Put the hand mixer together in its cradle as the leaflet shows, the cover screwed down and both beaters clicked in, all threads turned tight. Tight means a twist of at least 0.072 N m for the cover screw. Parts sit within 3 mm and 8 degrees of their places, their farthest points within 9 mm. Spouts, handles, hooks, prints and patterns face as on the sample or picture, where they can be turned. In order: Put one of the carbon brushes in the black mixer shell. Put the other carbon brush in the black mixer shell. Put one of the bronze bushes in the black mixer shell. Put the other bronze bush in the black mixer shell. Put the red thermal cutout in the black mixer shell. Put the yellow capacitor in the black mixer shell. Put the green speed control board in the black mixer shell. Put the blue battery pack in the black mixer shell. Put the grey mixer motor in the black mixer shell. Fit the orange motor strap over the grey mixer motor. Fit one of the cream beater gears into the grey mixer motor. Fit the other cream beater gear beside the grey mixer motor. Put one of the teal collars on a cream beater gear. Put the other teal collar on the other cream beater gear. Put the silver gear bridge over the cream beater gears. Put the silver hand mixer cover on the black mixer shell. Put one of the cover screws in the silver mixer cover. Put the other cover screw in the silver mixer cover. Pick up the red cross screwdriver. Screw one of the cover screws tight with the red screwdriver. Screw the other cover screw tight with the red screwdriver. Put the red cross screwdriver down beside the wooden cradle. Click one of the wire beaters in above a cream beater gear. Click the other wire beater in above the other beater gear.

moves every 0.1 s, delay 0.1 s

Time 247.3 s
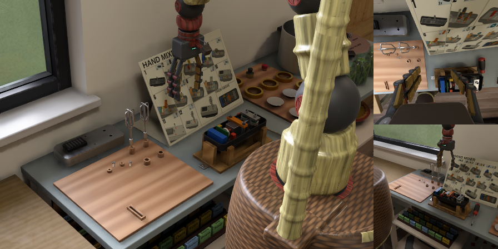C534 R503708606501600500573500568085e539567539

R448502490
R448502490
R448502490
R448503490
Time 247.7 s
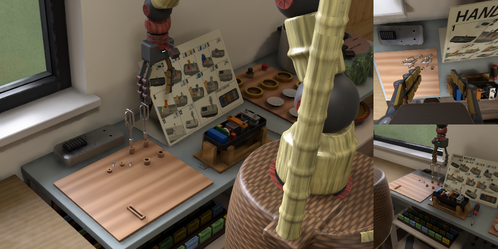C534 R480710601501600500574500568085e527572538

R448503490500501501500
R449504490
R449504490
R449504490
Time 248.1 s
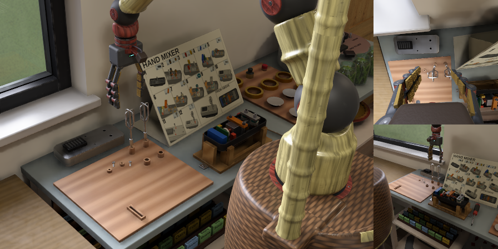C534 R457712597501600500574500567085e515580537

R449504490
R450505491501501501500
R453508491
R458512492
